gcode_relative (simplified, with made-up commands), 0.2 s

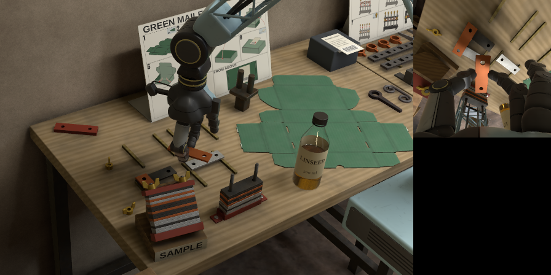R 542 357 118, 2 -3 -100, 56 -83 3, 23, tips 0 -24 175, 30 98 174, 0 22 177, -30 99 175. Base. Camera -395 1070 1030, 62 -51 -60, -58 -81 8

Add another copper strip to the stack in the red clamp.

G91 G1 X-30.7 Y-14.3 Z14.0 A0.1 B-0.3 C13.1 S8.2
M100 (index) 0.0 -0.9 0.3
M100 (ring) 0.0 -1.0 -0.5
